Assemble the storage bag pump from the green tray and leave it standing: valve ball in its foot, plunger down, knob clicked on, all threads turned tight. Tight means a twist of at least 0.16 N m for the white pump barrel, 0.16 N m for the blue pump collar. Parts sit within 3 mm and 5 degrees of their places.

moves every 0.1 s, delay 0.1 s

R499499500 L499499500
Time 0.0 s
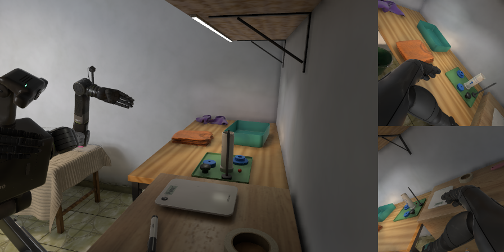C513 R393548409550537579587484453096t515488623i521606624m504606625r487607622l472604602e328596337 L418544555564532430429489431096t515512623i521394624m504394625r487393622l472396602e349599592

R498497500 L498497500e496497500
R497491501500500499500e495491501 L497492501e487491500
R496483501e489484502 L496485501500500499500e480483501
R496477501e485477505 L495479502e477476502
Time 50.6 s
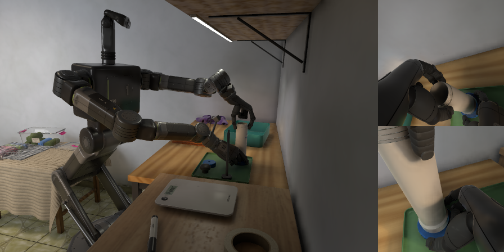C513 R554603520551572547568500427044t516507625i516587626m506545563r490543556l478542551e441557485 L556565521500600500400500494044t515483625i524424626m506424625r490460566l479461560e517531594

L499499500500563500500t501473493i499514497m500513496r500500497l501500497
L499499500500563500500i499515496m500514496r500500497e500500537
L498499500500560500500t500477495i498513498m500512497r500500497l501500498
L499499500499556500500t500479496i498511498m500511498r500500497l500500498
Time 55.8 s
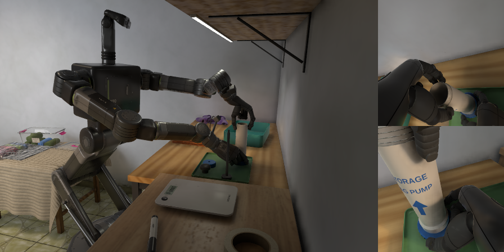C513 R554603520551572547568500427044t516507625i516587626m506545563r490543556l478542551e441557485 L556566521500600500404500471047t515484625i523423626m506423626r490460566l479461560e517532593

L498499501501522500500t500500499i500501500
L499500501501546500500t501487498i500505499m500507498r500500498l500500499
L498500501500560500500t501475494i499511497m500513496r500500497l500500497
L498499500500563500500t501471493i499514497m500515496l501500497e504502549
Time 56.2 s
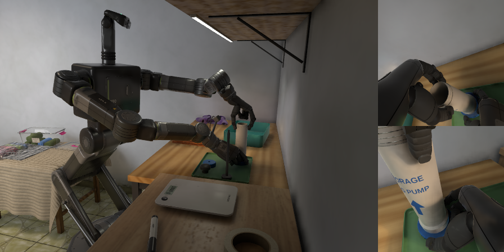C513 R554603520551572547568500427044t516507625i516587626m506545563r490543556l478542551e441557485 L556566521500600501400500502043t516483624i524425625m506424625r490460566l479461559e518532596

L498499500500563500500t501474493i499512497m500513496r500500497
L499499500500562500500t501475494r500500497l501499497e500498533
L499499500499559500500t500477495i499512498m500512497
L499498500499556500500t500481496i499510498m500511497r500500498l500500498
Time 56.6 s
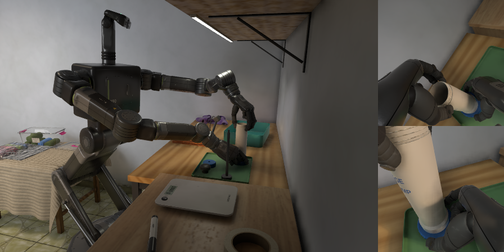C513 R554603520551572547568500427044t516507625i516587626m506545563r490543556l478542551e440557485 L556566522500600501432499574041t516481624i524426625m506425625r490460562l479460555e518532612

L499499499499554501500t500490499i499505500m500505499l500501500
L499499499499554501500t501500500i499500500m499500500r500500501l500500501
L499499499499549501500t500501500i500499500m500499500l500500502
L499499499499531500500t500501500i500498500m500498500
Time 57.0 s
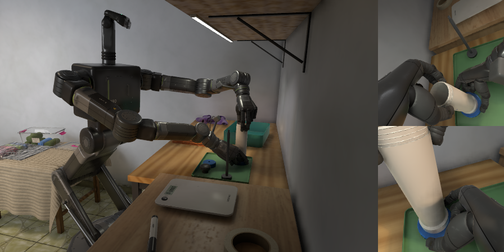C513 R554603520551572547568500427044t516507625i516587626m506545563r490543556l478542551e441557485 L556566522500600501496499600044t517483624i524425625m506424625r490460561l479461555e518533611

L498498499499507500500t499501500i500498500m501497500
L498498500500479500500t499502500i500497500m500496500e500498517
L499499501500460500500t498504500i500495500m500496500r500500502l501500501
L498499500500450499500m500497500l500500502
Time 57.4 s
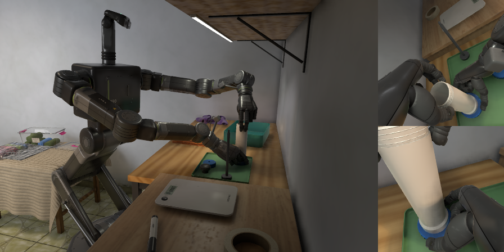C513 R554603520551572547568500427044t516507625i516587626m506545563r490543556l478542551e441557485 L556566521500600500504500600048t516485624i524423625m506421625r490460562l478461556e518533608

L498498499500449499500r500500502
L498498498500448500500r500500502l500500502
L499498499499445500500i500499500
L499499499499443500500
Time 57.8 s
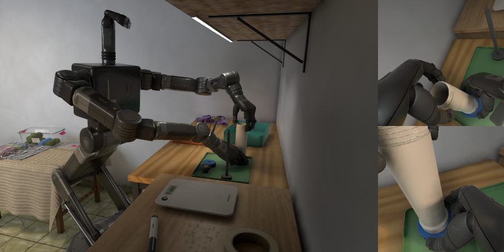C513 R554603520551572547568500427044t516507625i516587626m506545563r490543556l478542551e440557485 L556566522500600501436499577055t515489624i524419625m506418625r490460565l478461559e518531615

L499498499500439500500r500500501
L499498499501438500500t500496500i500504500m500503500
L498498499501437500500t500495500i500505500m500505500
L498499500501442500500t500495500i500505500m500505500
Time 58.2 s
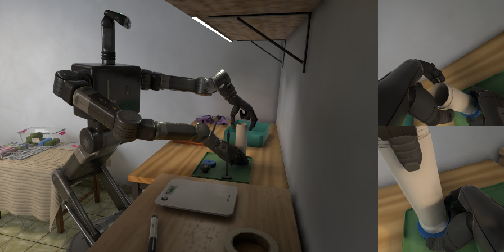C513 R554603520551572547568500427044t516507625i516587626m506545563r490543556l478542551e440557485 L556566521500600500400500508052t515487624i524420625m506420625r490460566l479461559e518530603

L497499500501461500500t500495500i500505500m500505500
L498499501501488500500t500496500i500504500m500504500
L498500501501521500500t500501500m500501500e504499519
L499500501501546500500t501488498i499505499m500506498r500499499l500500499
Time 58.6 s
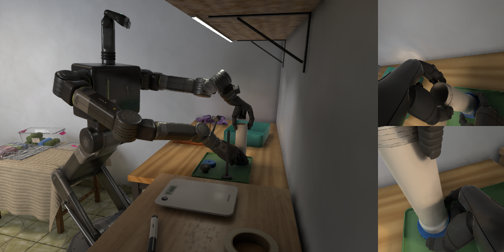C513 R554603520551572548568500427044t516507625i516587626m506545563r490543556l478542551e441557485 L556566521500600500406500466045t515484625i524425625m506423626r490460566l479461559e516531590

L498500501500560500500t501476494i499511498m500511496r500500497l501500497
L498500500500564501500t502470492i498513497m500513496
L498499500500564500500t501473494r500500497e501502544
L499499500500562500500t500476494r500500497l501500498
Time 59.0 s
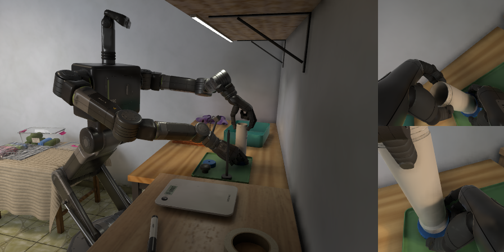C513 R554603520551572547568500427044t516507625i516587626m506545563r490543556l478542551e440557485 L556566521500600501409499542041t516481624i524426625m507425625r490460563l479461557e518531606

L499499500499558500500t500478495i499512498m499511497l500500498e500497521
L499499500499554501500t499480496i500510499m499510498r500500497l500500498
L499499500499553500500t500490498i500505499m500505499r500500499
L499499500499553500500t501500500i499500500m501500500r500500501l500500501
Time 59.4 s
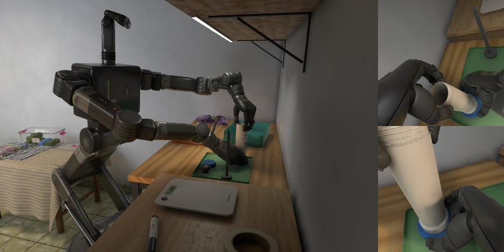C513 R554603520551572547568500427044t516507625i516587626m506545563r490543556l478542551e441557485 L556566522500600501453499588042t516482624i524426625m506425625r490460561l479461555e518531615

L499499499499550500500t500501500i499499500m501499500
L499499499499533501500t500501500i499498500m500498500
L499499499499511501500t499501500i500498500m500498500
L499499500500482500500t499502500i500497500m500497500
